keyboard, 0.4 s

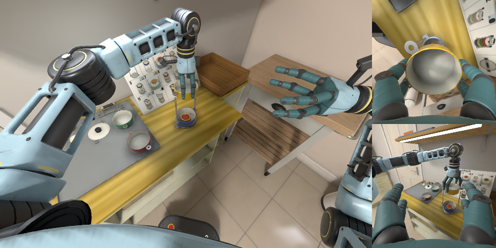R 228 212 272, -95 7 32, 32 3 95, 112, tips 19 -66 131, 19 66 131, -19 66 131, -19 -66 131. L 0 353 475, 0 100 0, -15 0 99, 87, tips 19 51 131, 19 -52 132, -19 -53 131, -19 52 132. Base. Camera 565, 0 78 62, 100 0 0

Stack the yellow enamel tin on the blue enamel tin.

L> f36 w1 x15
